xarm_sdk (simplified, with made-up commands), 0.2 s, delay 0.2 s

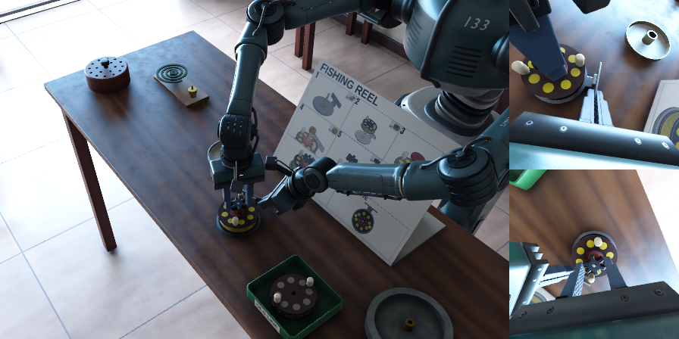R 565 -126 70, 0 0 -100, 92 -39 0, 37. L 488 -123 21, 23 -59 -77, -93 -36 0, 3. Base. Camera 1029 544 949, -44 -58 -69, -80 60 0
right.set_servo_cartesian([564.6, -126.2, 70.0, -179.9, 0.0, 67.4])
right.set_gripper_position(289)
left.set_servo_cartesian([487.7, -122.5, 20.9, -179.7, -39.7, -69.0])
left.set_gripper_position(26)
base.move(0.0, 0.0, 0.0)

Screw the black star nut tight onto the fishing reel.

right.set_servo_cartesian([564.6, -126.3, 69.9, -179.9, 0.0, 65.2])
right.set_gripper_position(389)
left.set_servo_cartesian([487.6, -122.6, 20.9, -180.0, -39.5, -68.7])
left.set_gripper_position(2)
